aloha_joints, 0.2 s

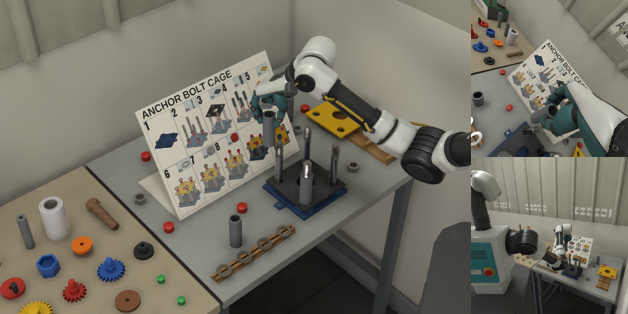R joints 31 27 92 23 -86 7, 564 -407 261, 0 1 -100, 99 -13 0, 24, tips 17 29 125, 21 68 125, 5 67 125, -10 41 66, -22 39 60. Torso joints 456. Base. Camera 193 784 1237, 27 -70 -66, -94 -34 -2
[0.547, 0.479, 1.597, 0.405, -1.497, 0.123, 0.25, 0.017, 0.029, 0.125, 0.021, 0.068, 0.125, 0.005, 0.067, 0.125, -0.010, 0.041, 0.066, -0.022, 0.039, 0.060, 0.456, 0.000, 0.000, 0.000]

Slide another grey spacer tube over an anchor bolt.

[0.514, 0.572, 1.586, 0.497, -1.452, 0.123, 0.09, 0.017, 0.045, 0.120, 0.021, 0.061, 0.123, 0.005, 0.059, 0.122, -0.010, 0.040, 0.065, -0.021, 0.040, 0.059, 0.456, 0.000, 0.000, 0.000]
